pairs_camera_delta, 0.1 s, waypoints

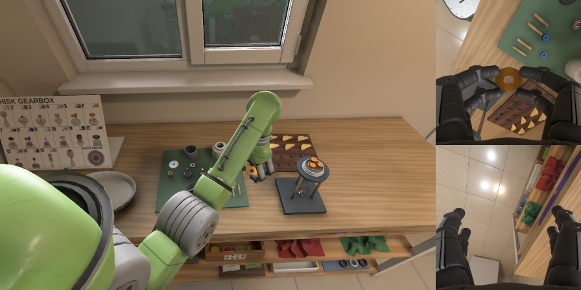R 582 284 448, 0 70 72, -38 -66 65, 126, tips 18 -74 147, 18 74 147, -18 74 147, -18 -74 147. L 111 88 679, 0 70 71, -58 -58 57, 25, tips 19 22 130, 18 -19 131, -18 -18 130, -18 19 130. Base. Head 28 46. Camera 706, 0 -70 -72

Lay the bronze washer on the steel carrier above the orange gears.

R: position x=+0 y=+0 z=+0 | L: position x=+91 y=-31 z=-30 rotation rx=+0.3 ry=+7.5 rz=+7.2 grip=-16 thumb thumb_x=+0 thumb_y=-3 thumb_z=-1 index index_x=+0 index_y=+7 index_z=-3 middle middle_x=+0 middle_y=+3 middle_z=-2 ring ring_x=+0 ring_y=-5 ring_z=-3 | base forward=+1 left=-1 turn_left=+0.0 | head pan=-0.2 tilt=+0.0
